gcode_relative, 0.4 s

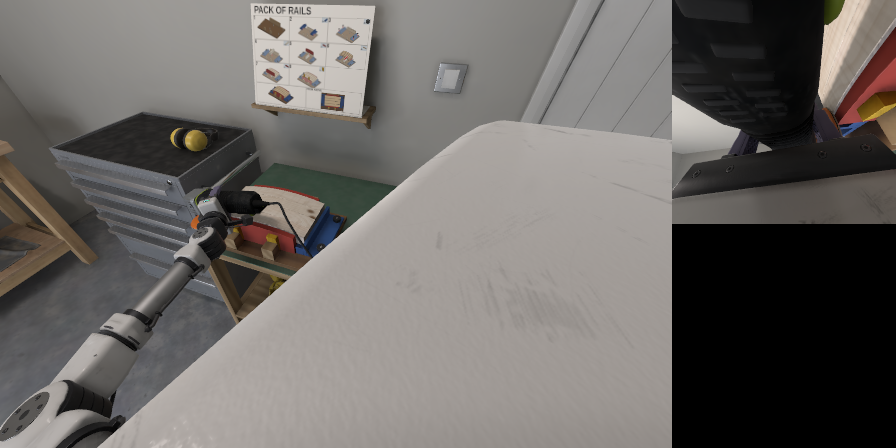R 898 -364 179, 75 -65 -13, -22 -6 -97, 61. Base. Head -52 42. Camera 223 -66 665, 46 -58 -67, -79 -62 0

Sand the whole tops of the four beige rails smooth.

G91 G1 X0.0 Y0.0 Z0.0 A0.0 B0.0 C0.0 S50.8
